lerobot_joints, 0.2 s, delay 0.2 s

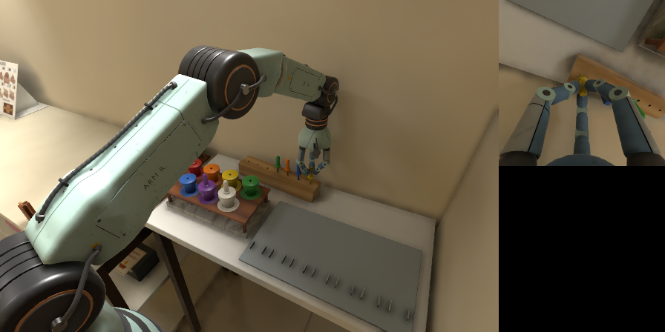R joints 1 51 58 0 64 -93, 638 -18 113, 0 -1 -100, -3 100 -1, 9, tips 0 -11 148, 12 7 148, -12 7 147. Torso joints 275. Base. Camera 11 -340 644, 59 55 -60, 65 -76 -5
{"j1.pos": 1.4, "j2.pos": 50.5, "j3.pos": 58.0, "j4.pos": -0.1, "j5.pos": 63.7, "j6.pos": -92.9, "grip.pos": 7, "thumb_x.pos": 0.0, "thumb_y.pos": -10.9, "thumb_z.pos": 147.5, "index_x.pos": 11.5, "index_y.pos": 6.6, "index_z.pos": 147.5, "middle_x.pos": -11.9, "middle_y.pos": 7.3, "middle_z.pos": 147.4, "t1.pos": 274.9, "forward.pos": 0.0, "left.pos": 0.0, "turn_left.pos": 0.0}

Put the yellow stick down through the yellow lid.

{"j1.pos": 1.4, "j2.pos": 48.9, "j3.pos": 57.6, "j4.pos": -0.2, "j5.pos": 65.7, "j6.pos": -92.9, "grip.pos": 0, "thumb_x.pos": 0.0, "thumb_y.pos": -0.2, "thumb_z.pos": 140.9, "index_x.pos": -2.6, "index_y.pos": -1.5, "index_z.pos": 138.5, "middle_x.pos": 1.7, "middle_y.pos": -0.8, "middle_z.pos": 138.3, "t1.pos": 274.9, "forward.pos": 0.0, "left.pos": -0.1, "turn_left.pos": 0.0}
